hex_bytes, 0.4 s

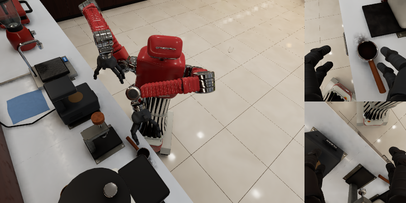R -176 687 664, 0 100 0, 99 0 -14, 126, tips 18 -74 147, 18 74 147, -18 74 147, -18 -74 147. L 41 793 371, 31 74 -60, -91 4 -41, 96, tips 18 57 147, 18 -55 147, -18 -55 147, -18 55 147. Camera 918, 7 80 60, 100 -8 0

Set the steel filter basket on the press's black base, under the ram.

80080080080080080000080080080080080080080080080080080080080F95B9927D19DF7A33B1800800800800800800800800800800800800
